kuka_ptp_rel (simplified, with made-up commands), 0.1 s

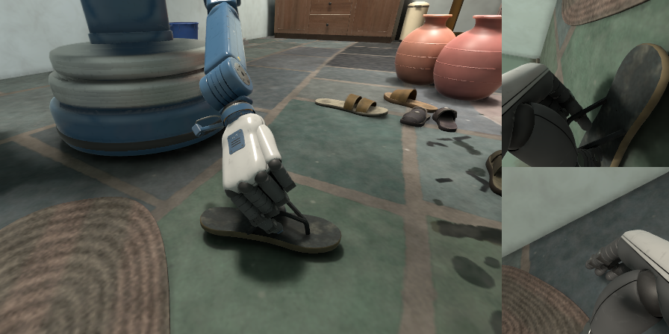R joints -37 21 0 107 -30 -31 148, 453 -427 198, 77 32 -55, 17 -93 -32, 136, tips 21 -16 175, 30 149 177, 6 149 178, -18 150 173, -40 147 146. L joints 13 1 -23 58 -32 -27 0, 744 134 58, 34 46 -82, -81 59 0, 15, tips 21 -40 175, 23 -89 176, 9 -64 89, -14 -60 80, -31 -60 72. Torso joints 13. Camera 1064 -73 398, -77 37 -52, 43 90 -1

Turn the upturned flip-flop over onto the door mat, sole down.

L: PTP_REL {A1 -0.32, A2 0.26, A3 -0.30, A4 1.32, A5 0.76, A6 -0.90, A7 -0.59}
L: GRIP(0.6)
